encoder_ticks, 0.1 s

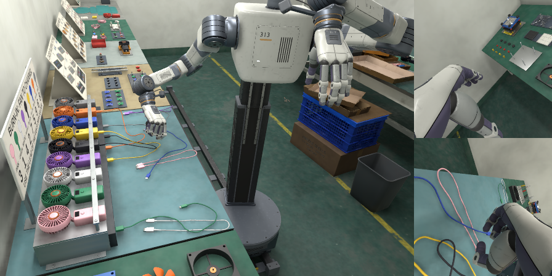R joints -51 13 53 121 82 -70 -96, 193 -461 82, 27 -22 -94, 66 75 1, 10, tips 17 29 106, 18 65 108, 6 43 74, -9 40 66, -21 39 59. L joints 104 12 -74 81 66 -97 64, 607 -15 498, 0 0 -100, -100 0 0, 96, tips 15 12 123, 21 -106 124, 4 -106 125, -13 -107 122, -28 -104 102. Torso joints 792. Base. Camera 1285 -321 791, -84 6 -54, 4 100 5
1469,2195,2655,3426,2985,1254,958,10,17,29,106,18,65,108,6,43,74,-9,40,66,-21,39,59,3227,2188,1208,2972,2795,950,2779,96,15,12,123,21,-106,124,4,-106,125,-13,-107,122,-28,-104,102,792,0,0,2048

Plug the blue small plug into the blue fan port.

1541,2273,2589,3383,2962,1254,952,10,18,29,106,18,66,108,6,43,74,-10,40,66,-21,39,59,3227,2188,1208,2972,2795,950,2780,96,15,12,123,21,-106,124,4,-106,125,-13,-107,122,-28,-104,102,792,0,0,2048
